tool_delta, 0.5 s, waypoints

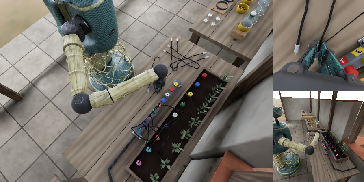R 95 1080 506, 0 100 1, 99 0 -12, 11. Camera 1100, -5 91 41, 100 5 0

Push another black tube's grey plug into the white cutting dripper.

R498500453500500504489
